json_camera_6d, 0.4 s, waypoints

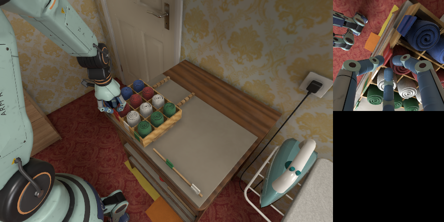R -211 -13 752, 3 61 79, 72 -56 40, 18, tips 0 -17 146, 14 9 146, -14 9 146. Base. Camera 684, -1 -64 -77
{"arm": {"position": [-0.211, -0.013, 0.752], "rotation": [-0.691, -0.556, 0.462, 0.722, -0.561, 0.404], "gripper": 0.018, "thumb": [0.000, -0.017, 0.146], "index": [0.014, 0.009, 0.146], "middle": [-0.014, 0.009, 0.146]}, "base": [0.000, 0.000, 0.000]}

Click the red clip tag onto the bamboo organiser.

{"arm": {"position": [-0.218, -0.007, 0.750], "rotation": [-0.690, -0.554, 0.465, 0.723, -0.539, 0.431], "gripper": 0.018, "thumb": [0.000, -0.018, 0.147], "index": [0.014, 0.008, 0.146], "middle": [-0.014, 0.008, 0.146]}, "base": [0.000, 0.000, 0.000]}
